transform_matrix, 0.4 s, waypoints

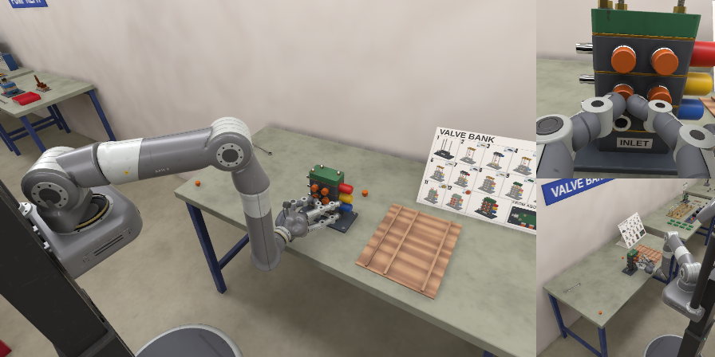R 661 -238 113, 100 10 0, 10 -100 0, 0, tips 0 -12 176, 30 103 174, 0 10 179, -30 95 176. Base. Camera -18 -775 860, 55 60 -59, 67 -73 -12
matrix: 0.002 0.097 0.995 0.661 -0.001 -0.995 0.097 -0.238 1.000 -0.001 -0.002 0.113; gripper: 0.000; thumb: 0.000 -0.012 0.176; index: 0.030 0.103 0.174; middle: 0.000 0.010 0.179; ring: -0.030 0.095 0.176
base: 0.000 0.000 0.000

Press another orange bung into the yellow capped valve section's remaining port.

matrix: 0.004 0.087 0.996 0.663 -0.001 -0.996 0.087 -0.238 1.000 -0.001 -0.003 0.113; gripper: 0.008; thumb: 0.000 -0.020 0.176; index: 0.030 0.121 0.160; middle: 0.000 0.017 0.178; ring: -0.030 0.120 0.161
base: 0.000 0.000 0.001
